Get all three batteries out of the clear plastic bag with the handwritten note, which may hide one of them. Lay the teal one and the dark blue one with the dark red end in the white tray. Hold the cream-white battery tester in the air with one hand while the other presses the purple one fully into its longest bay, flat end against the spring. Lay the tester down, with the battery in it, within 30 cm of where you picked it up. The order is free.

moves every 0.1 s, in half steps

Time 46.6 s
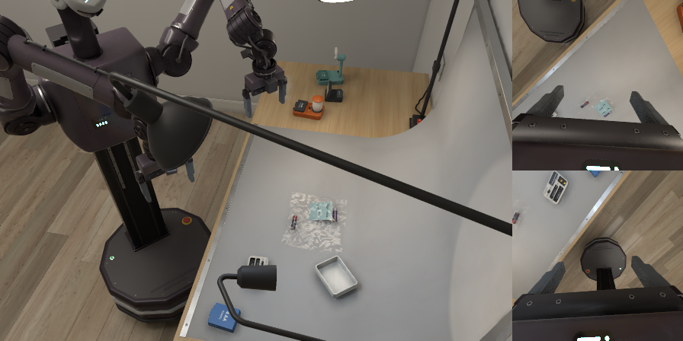C547 R435712432500600500416500446110e359615452 L498712513500600500584500554110e463630579

R497498502 L497498502
R497494502 L497494502
R497484499e504486500 L497482499e502484496
R497470499e505470497 L497468499e505468497
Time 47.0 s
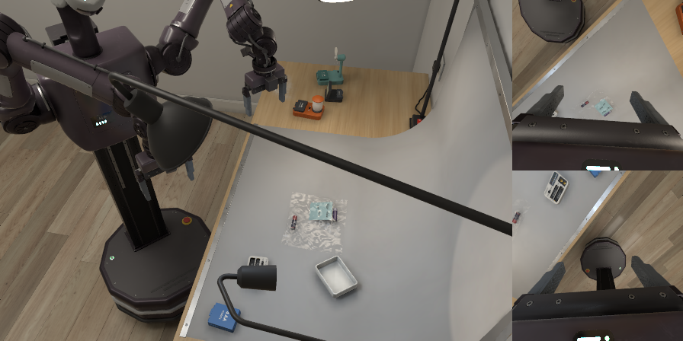C547 R435709432500600500416500446110e359614452 L498710513500600500584500554110e463629579

R496456500e503460498 L496456500e503458498
R497448502e501458502 L497448502e500456496
R497448502e502460503 L497448502e500456496
R497458502e504462500 L497456502e502460496
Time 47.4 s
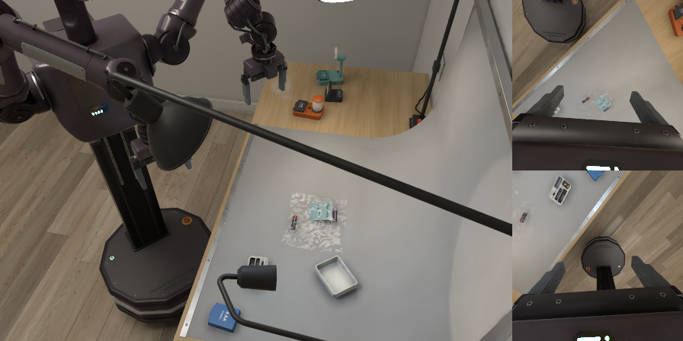C547 R435699432500600500416500446110e358604453 L497699513500600500584500554110e462619579

R497462499e506462499 L497462499e505460497
R497460499e504462500 L497460499e504458495
R498456501e504462500 L498458501e502458496
R497458502e503462498 L497458502e502460496
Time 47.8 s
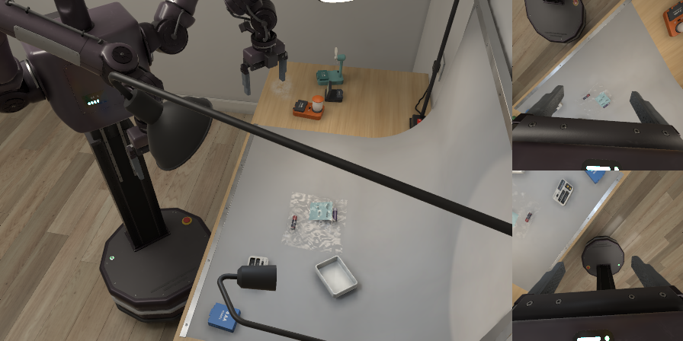C547 R435690432500600500416500446110e358595453 L498690513500600500584500554110e462610579

R496460500e503462498 L497458502e503460498
R496462500e504462500 L496460500e503460498
R497468502e508464498 L496468500e507462496
R497480502e509474495 L497480502e508472498
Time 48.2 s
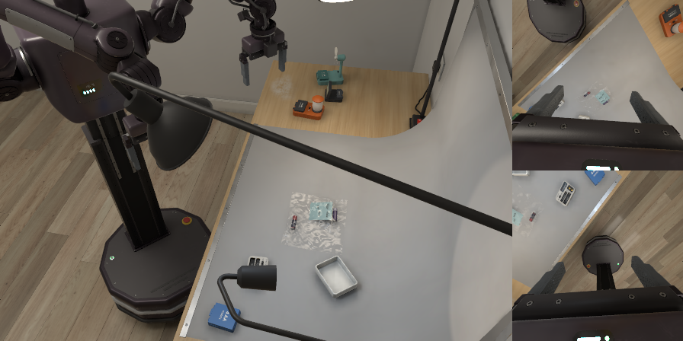C547 R435682433500600501416500446110e358586452 L497683513500600500584500554110e463602579

L498492501
hold
hold
hold
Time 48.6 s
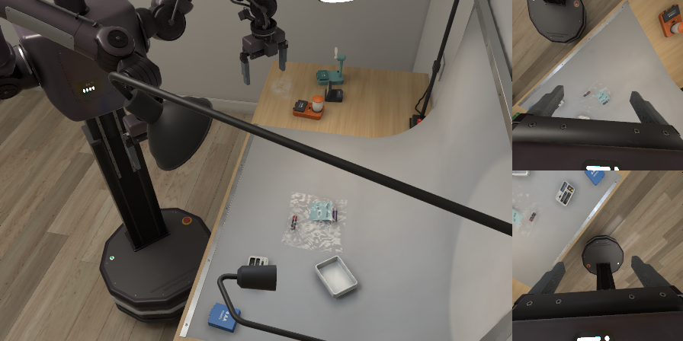C547 R435682432499600501416500446110e359585452 L498683513500600500584500554110e463600579

hold
hold
L500500500498502501500
L503504498495504503500
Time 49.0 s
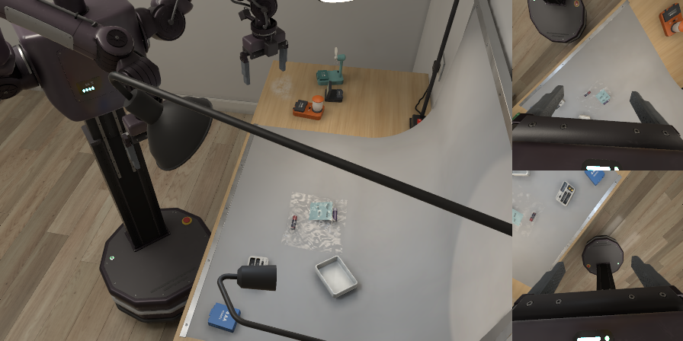C547 R435682432500600501416500446110e359585452 L498683512499600499585501553110e463600579

L509508495490506503500e517520509
L515512493487510505500e523530514
L521518492485514507500e527538514
L524526490481516507500e532546514
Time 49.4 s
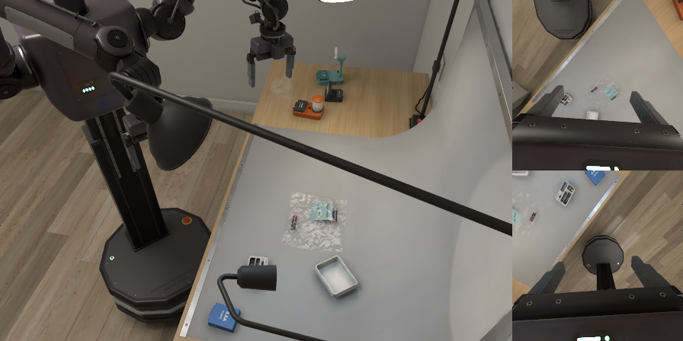C547 R435682433500600501416500446110e359585452 L502687511494599489589511545110e467607583

R497498499 L527536486479520508500e534554514
L527544484477524509500e539562511
L527554479476526507500e544570507
L525566476477528504500e545576501
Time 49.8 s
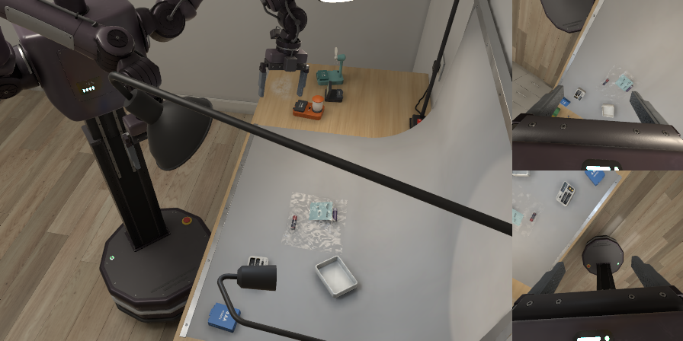C547 R435682432500600500416500446110e359585452 L509698506484595474594523524110e475620586

L520578472477532504500e547582493
L513586464476536503500e546584484
L507594456478540499500e548588471
L496602451480546498500e550590459
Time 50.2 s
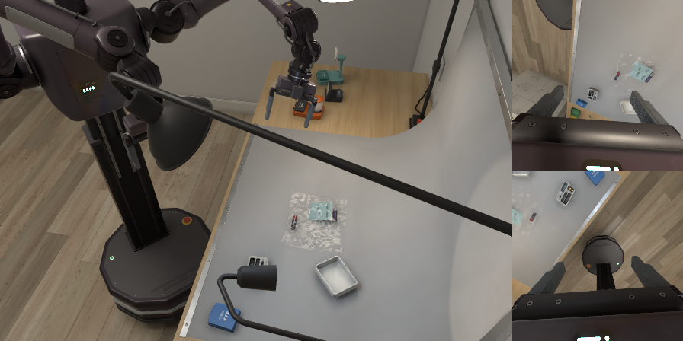C547 R435682432500600500416500446110e359585452 L513719498472589464596526491110e485639583

L488608444481550495500e546582444
L479608442483552491500e541576436
L472606442487554489500e538568428
L469602444489558486500e532562418
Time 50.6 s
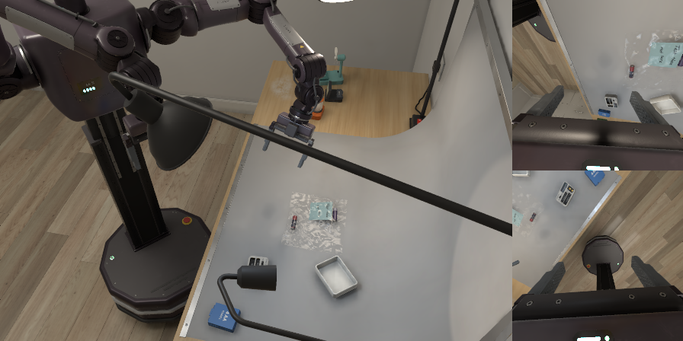C547 R435682432500600500416500446110e358585452 L509743485463587467585518451110e494655569

L471594440489564481500e527550409
L469590449493564481500e521540406
L479574454494564478500e514528407
L485564460496564477500e508522409
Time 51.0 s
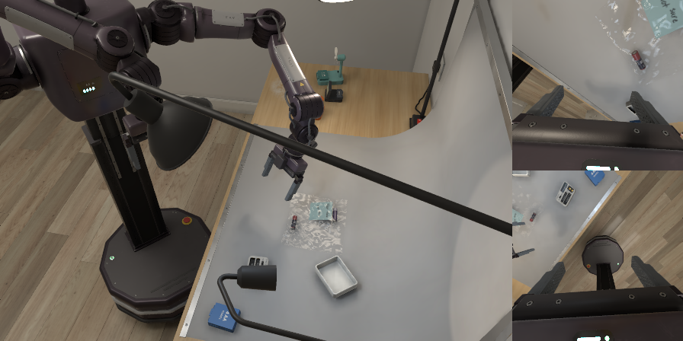C547 R435682432500600500416500446110e358585452 L504762473463591481552504415110e500664549

L495554464497560476500e505512411
L503542466499558475500e499504417
L514530468499554475500e498498419
L519522473500550477500e495494426
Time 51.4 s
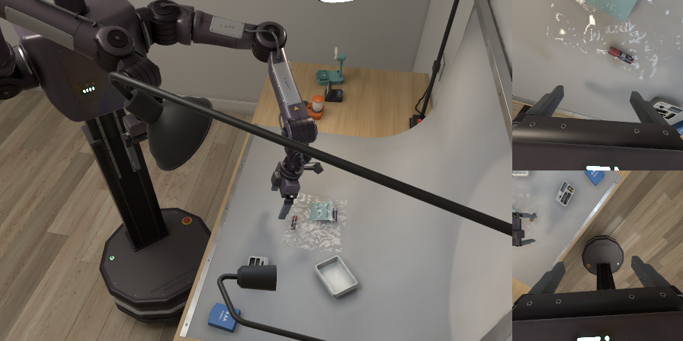C547 R435682432500600500416500446110e358585452 L506771466475597495511497401110e500665531

L521514476501544478500e493494437
L522506478502538480500e490494445
L519500481502530485500e491494454
L515498486502522487500e493496465
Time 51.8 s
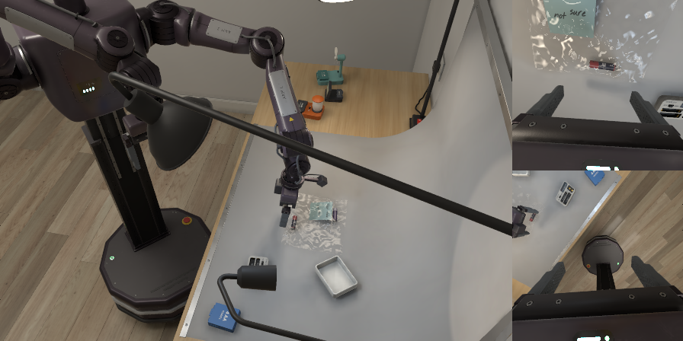C547 R435682432499600501416500446110e358585452 L511773461487599501484499401110e499663520

L509498492502514492500e493500476
L505496497500508496500e496500486
L500498500
hold
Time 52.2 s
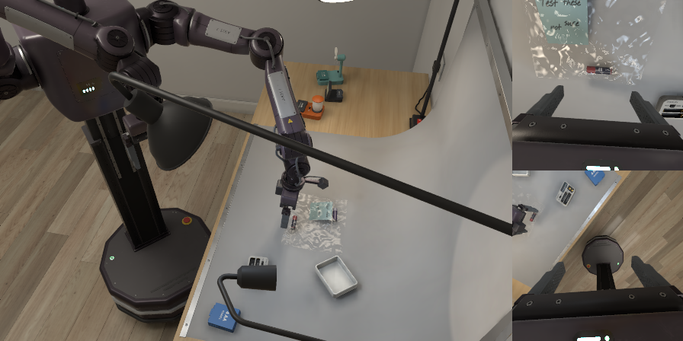C547 R435682432500600500416500446110e358585452 L512773460490599502478500402110e498663518

hold
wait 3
L495496503
hold
L496496500
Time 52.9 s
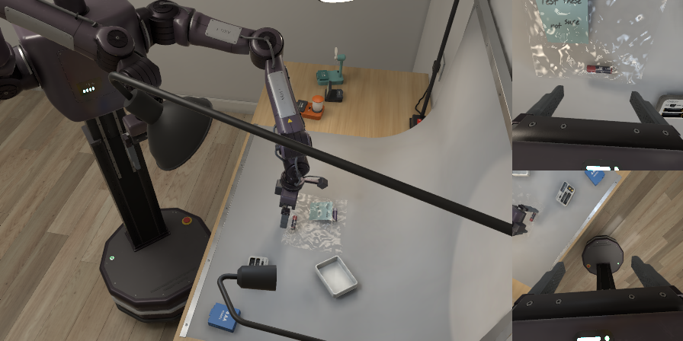C547 R435682432500600501416500446110e358585452 L512773460490599502478500402110e498663518

L496496500
hold
L497498502500500500460
L497498502500500500460
L497498502500500500460
L498498501500500500460
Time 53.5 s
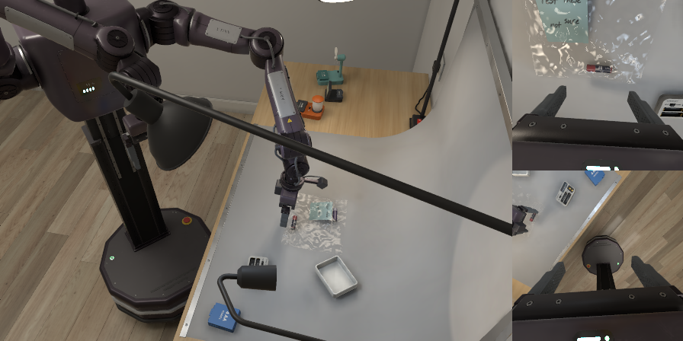C547 R435682432500600501416500446110e358585452 L512772460490599502479500402094e498663518

L498498501500500500460
L497498502500500500460
L497498502500500500464
hold
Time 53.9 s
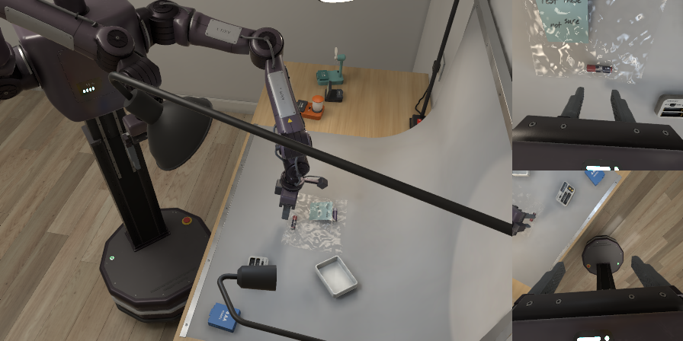C547 R435682432500600501416500446110e358585452 L512773460489599502479500402037e498663518

hold
hold
hold
L498506501
L498518501
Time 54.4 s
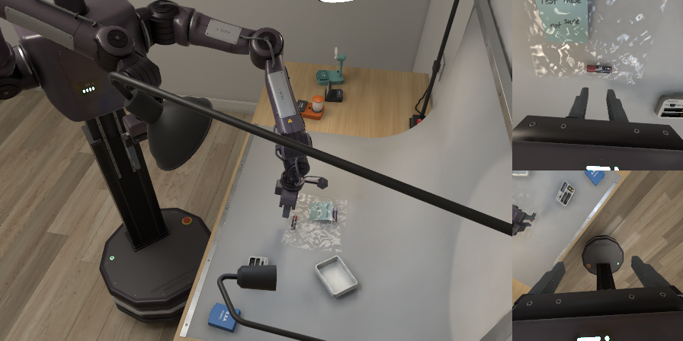C547 R435682432500600500416500446110e358585452 L512773460489599502478500402030e498663518

L498534504
L498546504
L499544503
L498532501
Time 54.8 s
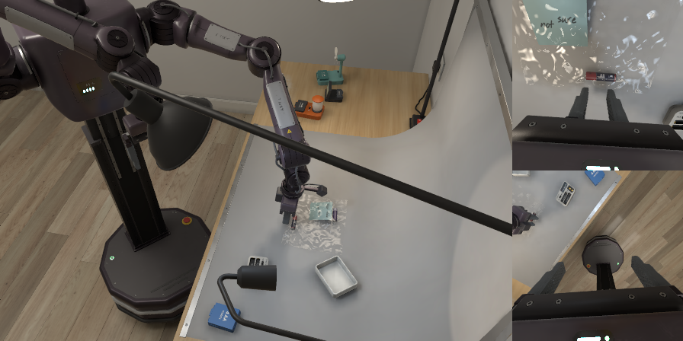C547 R435682432500600500416500446110e358585452 L512782460489599502479500402030e496668515

L497522502
L497518502
L498512501
hold
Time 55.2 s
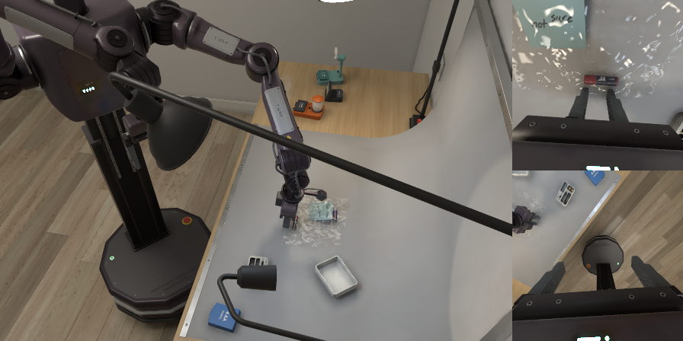C547 R435682432500600500416500446110e358585452 L512786460489599502479500402030e495671513

L497504502502500499490
L497504502502500499490
L497504502500500500490
hold
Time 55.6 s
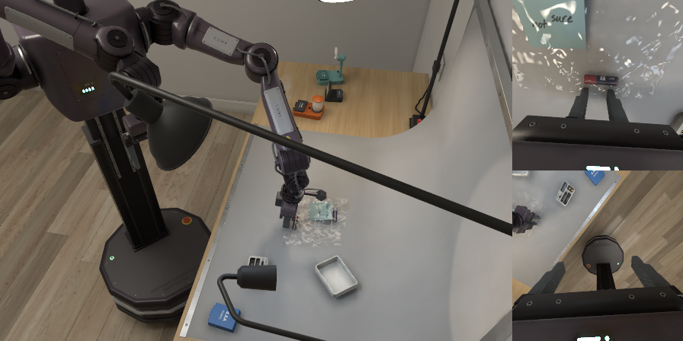C547 R435682432500600500416500446110e359585452 L512786460490599502479500402024e495671513

L497504502500500500490
L497504502500500500490
L495504503500500500493
L496504505500500500495
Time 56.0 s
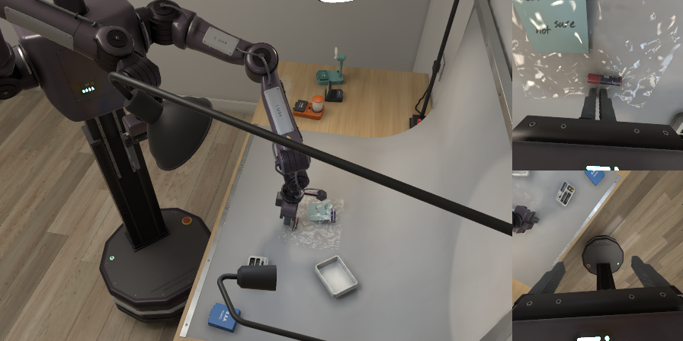C547 R435682432500600500416500446110e359585452 L512786460490599502479500402005e495671513

hold
hold
hold
hold
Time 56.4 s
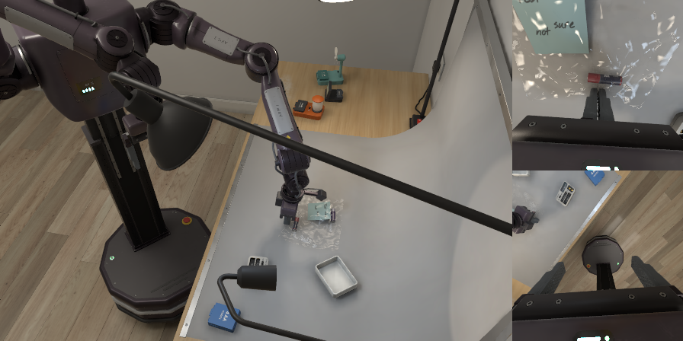C547 R435682432500600500416500446110e359585452 L512786460490599502479500402002e495671513

hold
hold
hold
hold
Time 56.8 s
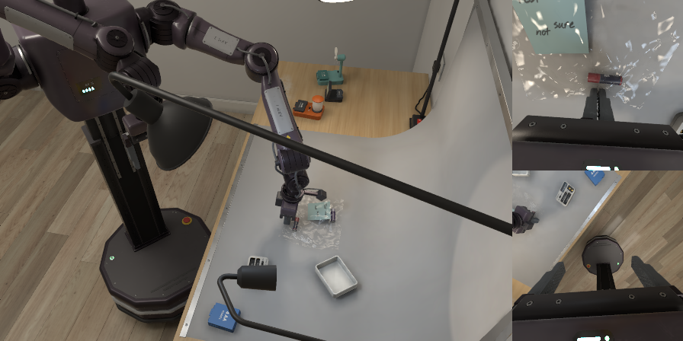C547 R435682432500600500416500446110e359585452 L512786460490599502479500402002e495671513

hold
hold
hold
hold
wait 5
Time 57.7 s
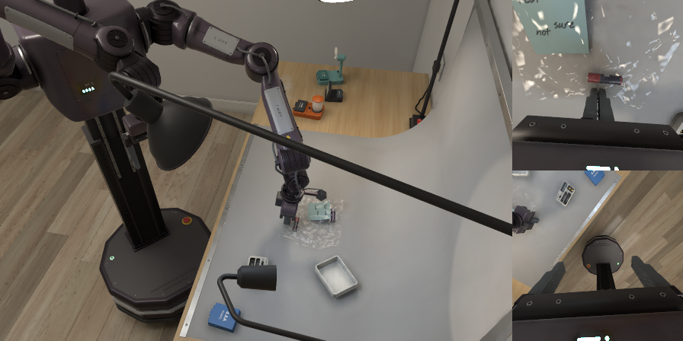C547 R435682432500600500416500446110e359585452 L512786460490599502479500402002e495671513

hold
hold
hold
hold
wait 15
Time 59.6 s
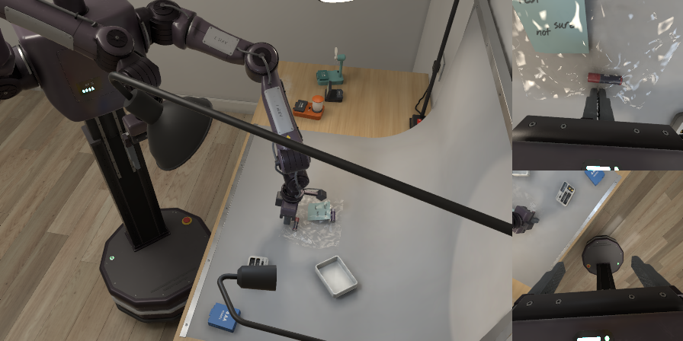C547 R435682432500600500416500446110e359585452 L512786460490599502479500402002e495671513

hold
hold
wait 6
L489502513501500497500
L483502526500500496500
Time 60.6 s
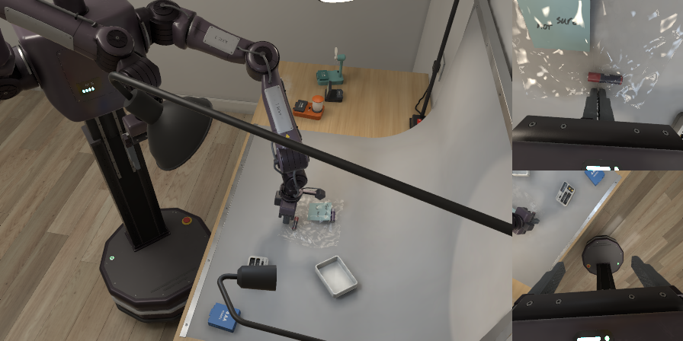C547 R435682432500600501416500446110e359585452 L511786462492600502479500402002e495671514

L475500543499500491500
L467496557497500488500
L463494562497500488500
L463490562497500488500e512484558
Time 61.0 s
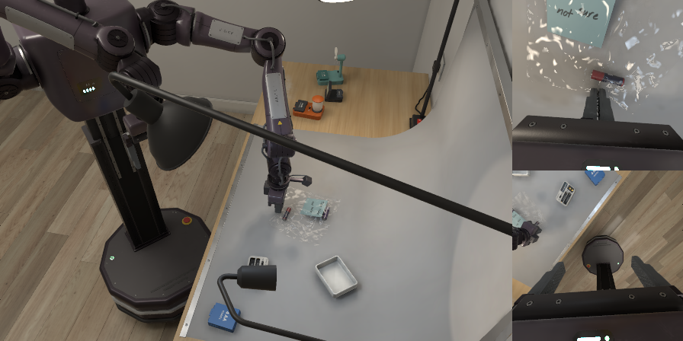C547 R436682433500600500416500446110e358585452 L505786473500600500479500402002e499668528

L461490559496500486500e509482553
L457490553497500483500
L453490547497500483500
L447492541497500483500
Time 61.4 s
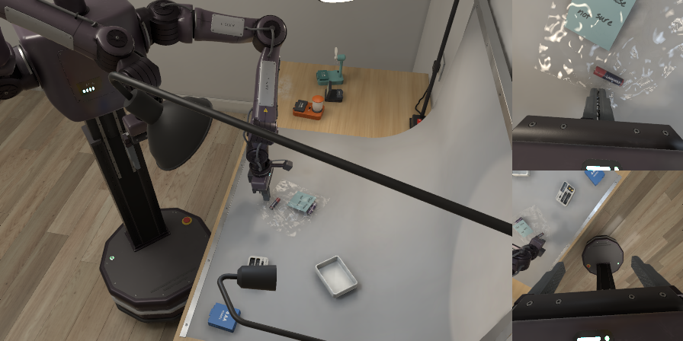C547 R435682432500600501416500446110e358585452 L495784485513599497479500402002e500665540

L440492529497500483500
L436492517497500483500
L434492502497500483500
L433492493495500484500
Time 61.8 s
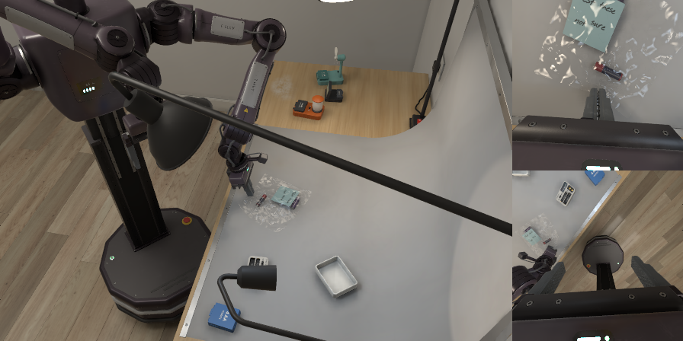C547 R435682432500600500416500446110e358585452 L481782487525597495479500402002e500667540

L434492483495500484500
L434494479498500485500e486534427
L435494476498500485500e478540417
L437492477498500485500e473544420
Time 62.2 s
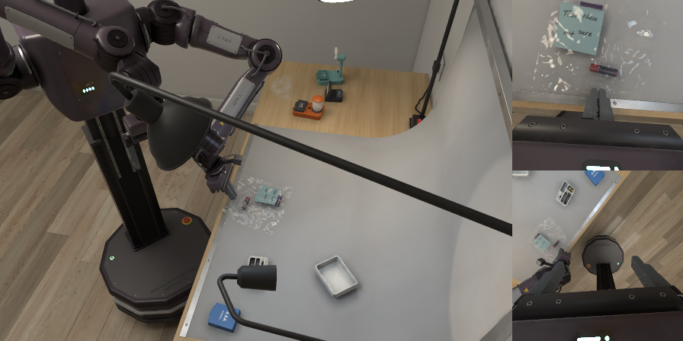C547 R435682432500600500416500446110e359585452 L467781482536593492478500402002e497674525

L450480479498500489500e472534433
L466466483498500492500e481508444
L488458491499500494500e492482456
L504454495e504464472
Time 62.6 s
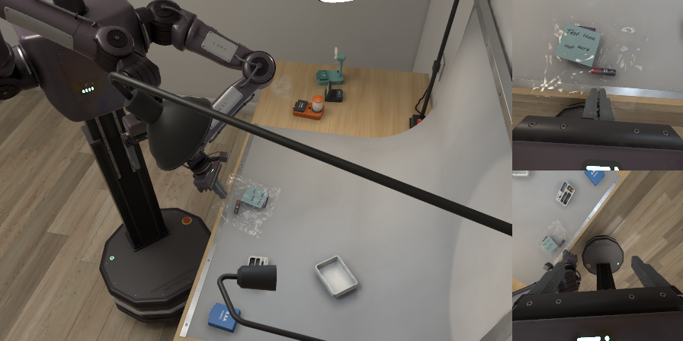C547 R435682432500600500416500446110e359585452 L462774479541591491478500402002e493677513

L511452496e509456483
L512452497e511450487
L511452498e510448489
L511452498e509446492
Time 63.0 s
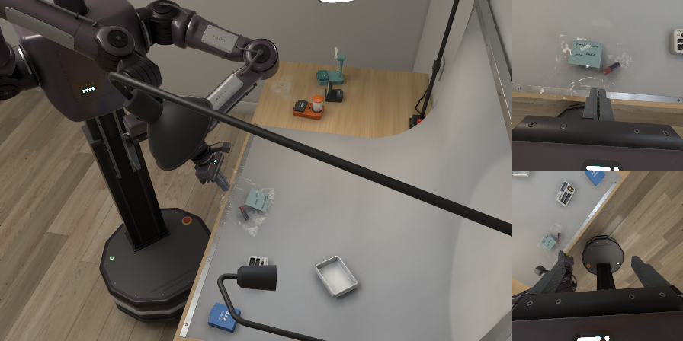C547 R435682432499600500416500446110e359585452 L465763478541591491478500402002e495666510

L510456501e508446493
L510460501e504450495
L507466500e504454495
L505468501e500456496
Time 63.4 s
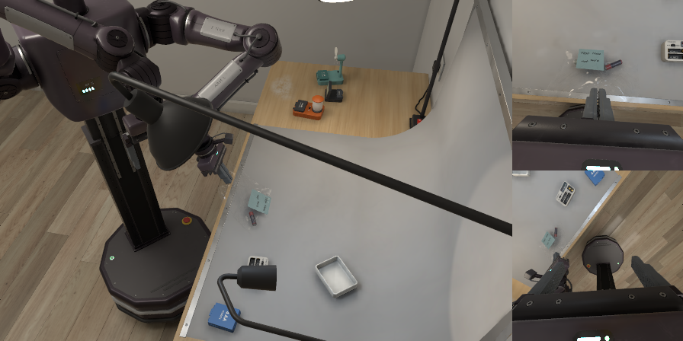C547 R435682432500600501416500446110e359585452 L468755478541591491478500402002e496655509

L505470501e500456496
L505470501e497452495
L505468501e497454499
L507468503e502466511
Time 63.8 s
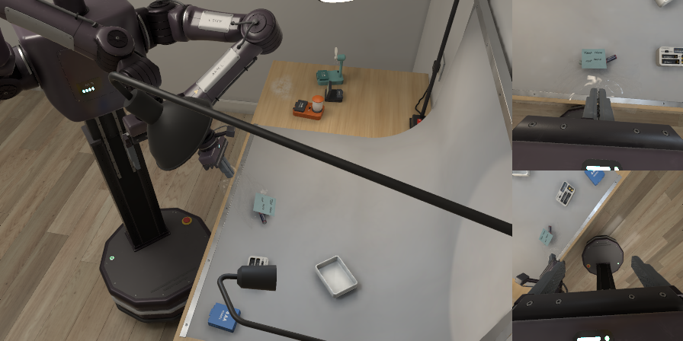C547 R435682432499600501416500446110e359585452 L470748478541591491478500402002e496645508

L507470503
L507470503
L507470503e502470515
L505470501e495460508
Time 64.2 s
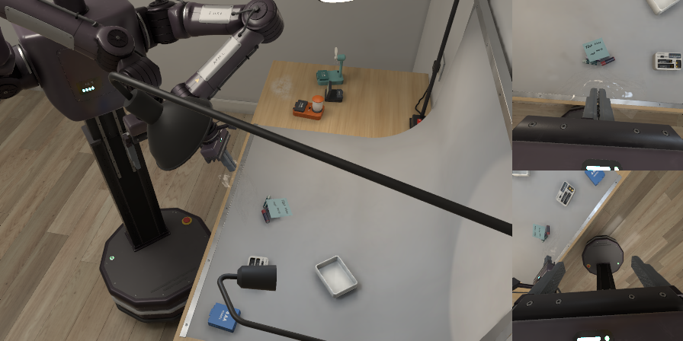C547 R436682432500600500416500446110e359585452 L472742479541591491478500402002e497639512

L504472502e496468509
L503476501
L501486502
hold
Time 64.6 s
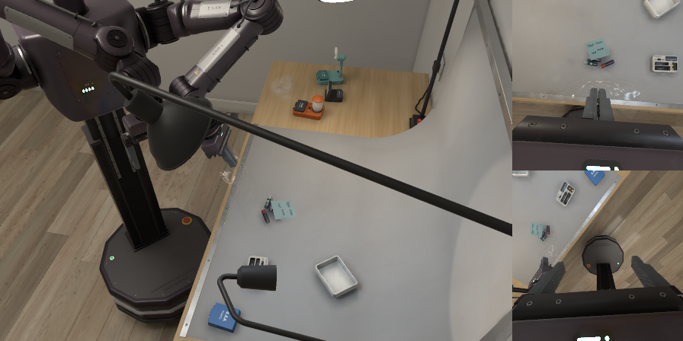C547 R435682432500600500416500446110e359585452 L473738479541591491478500402002e496634515

L498498501
hold
hold
hold
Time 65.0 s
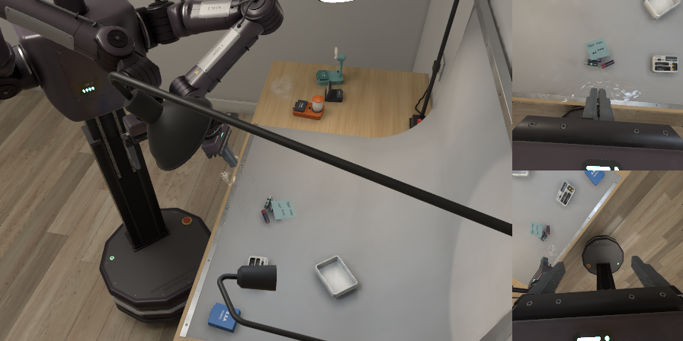C547 R435682432500600501416500446110e359585452 L473738479541591491478500402002e496634515

hold
hold
hold
hold
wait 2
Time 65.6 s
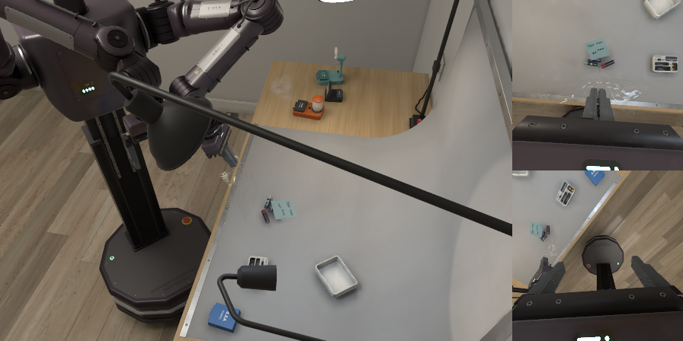C547 R435682432500600500416500446110e359585452 L473738479541591491478500402002e496634515

L509498495
L523496491
L545496482
L566496474
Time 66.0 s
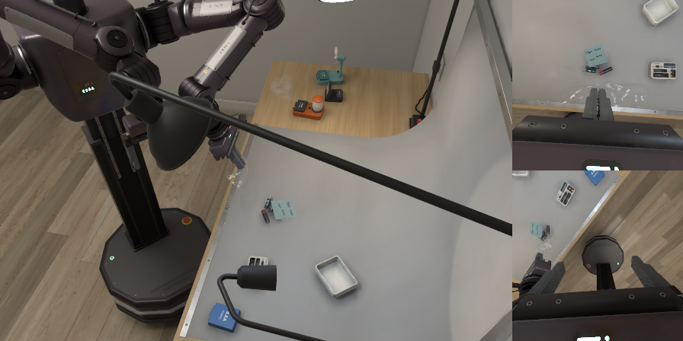C547 R435682432500600501416500446110e359585452 L481738476541591491478501402002e498634520

L585492467
L595490460
L596492459e507516535
L597492460e506520526
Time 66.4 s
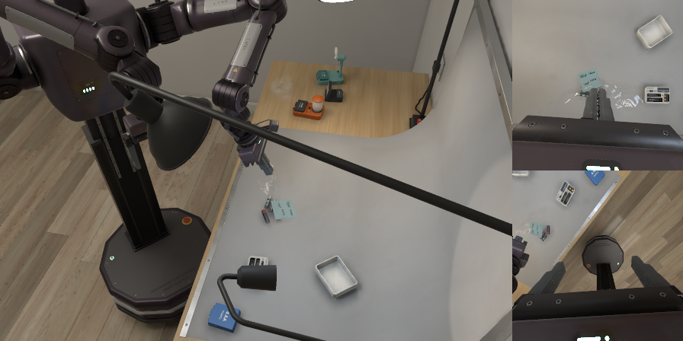C547 R435682432500600500416500446110e359585452 L503737467541591491479500402002e500636531

L597492463e506524517
L597490460
L597492460e502518487
L593496461e501524483
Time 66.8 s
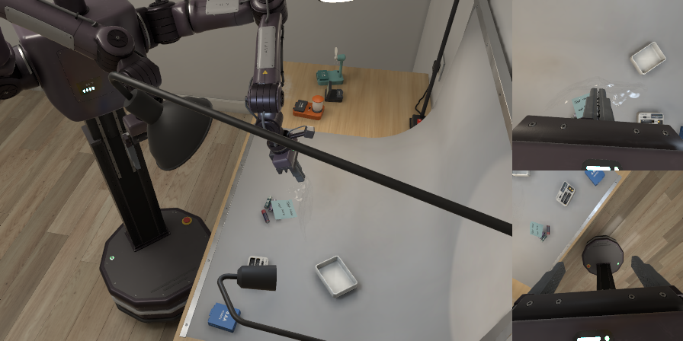C547 R435682432500600500416500446110e359585452 L525735459541591491479500402002e501640532

L571524471499500503500e500522472
L544550480500500507500
L515568493502500511500
L489578502503500512500
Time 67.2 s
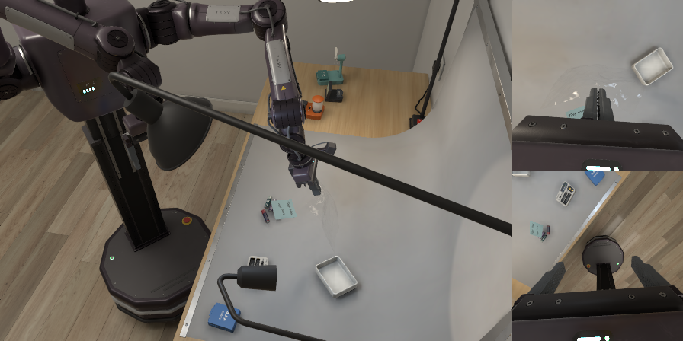C547 R435682432500600500416500446110e358585452 L534748455535594493479500402002e501646526

L471584506504500514500
L461584509503500517500
L452582510503500517500
L453578512502500515500
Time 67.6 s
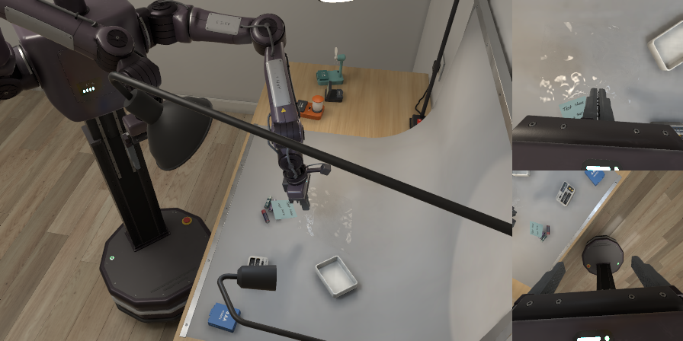C547 R435682432500600500416500446110e358585452 L525767457523597495479500402002e500654521

L460568510502500515500
L467556508503500512500
L471548506502500511500e490526471
L475544505502500511500
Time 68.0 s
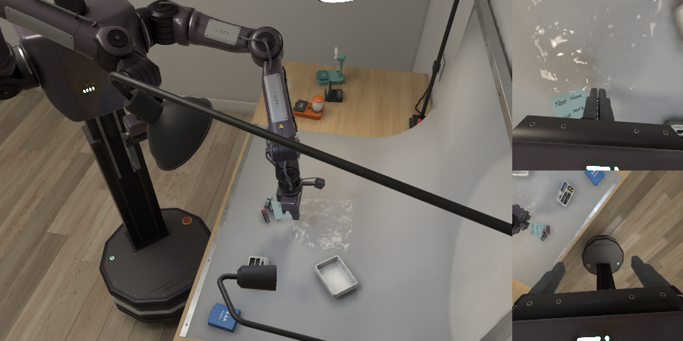C547 R435682432500600500416500446110e358585452 L519780459513599497479500402002e498661517

L481534504501500509500
L486524504501500506538
L492510502500500504500
hold
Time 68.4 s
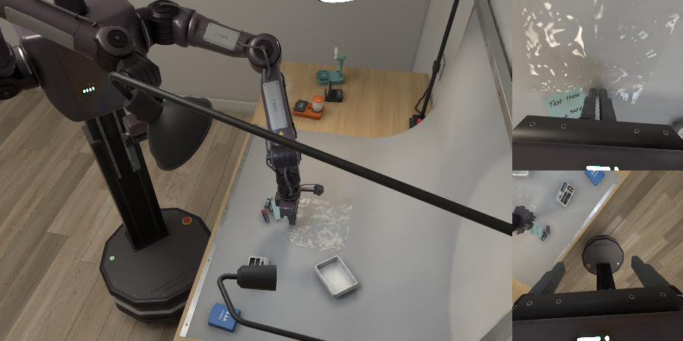C547 R435682432500600500416500446110e358585452 L517785459508600498479500402013e497665514

hold
hold
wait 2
L498498501
hold
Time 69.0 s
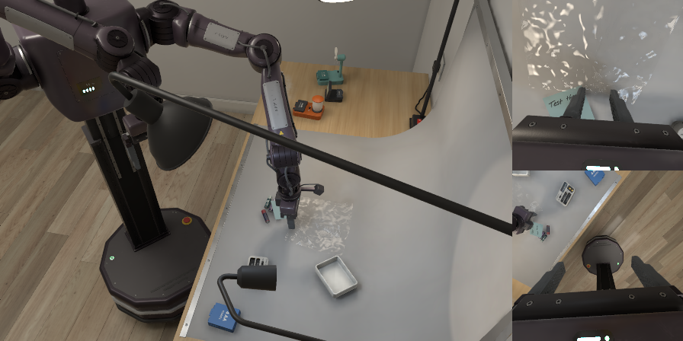C547 R435682432500600501416500446110e358585452 L517785459508600498479500402040e497665515

hold
hold
L496486500
L497470502
L498448504
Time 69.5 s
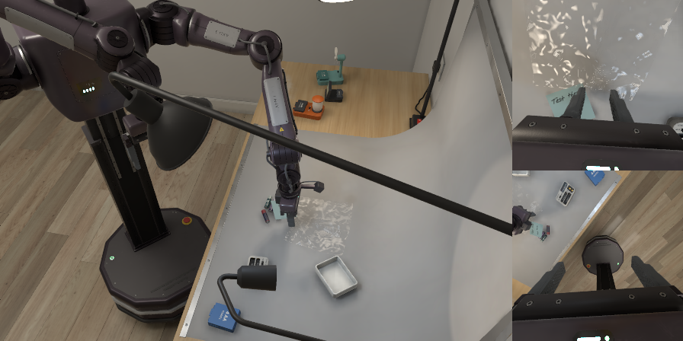C547 R435682432500600501416500446110e358585452 L517781459508600498479500402040e498663516

L495436510500496500540
L488448526500478504540
L476472542501460509540
L473494549501452509540
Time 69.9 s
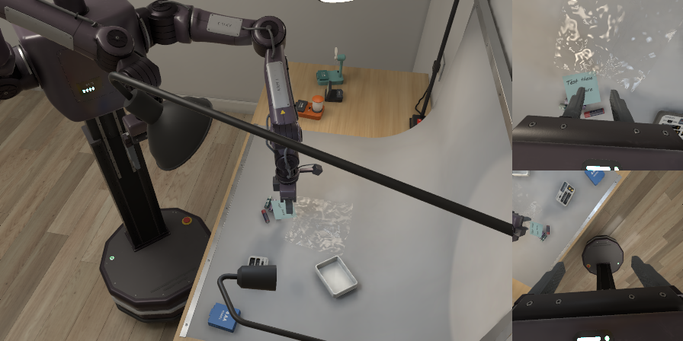C547 R435682432500600501416500446110e358585452 L514771466505600499500499400048e500658525

L475506548501454509540
L482508536501466506539
L487504524500480504500
hold
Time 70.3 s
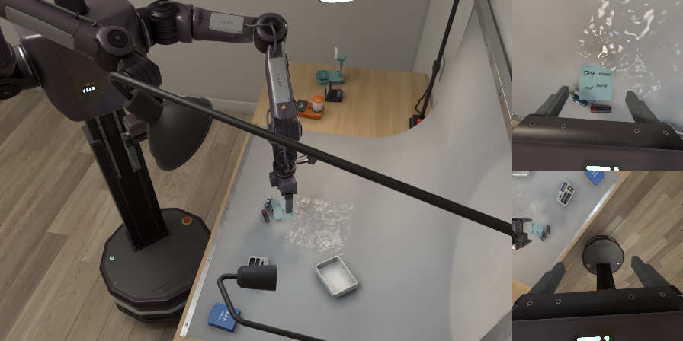C547 R435682432500600500416500446110e358585452 L511773473500600500522500402095e501659532

L495498503501498502500
hold
hold
L497510499499500498493
